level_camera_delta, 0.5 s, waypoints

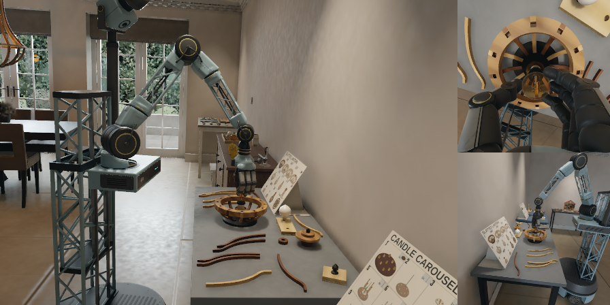R 91 514 1683, -1 100 1, 41 1 -91, 50, tips 0 -33 175, 30 26 176, 0 41 179, -30 28 177. Base. Camera 674, 1 20 98, 100 -5 0

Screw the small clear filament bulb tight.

R505501499500619501485t500511498i500500500m500485497r500501500 B500500500
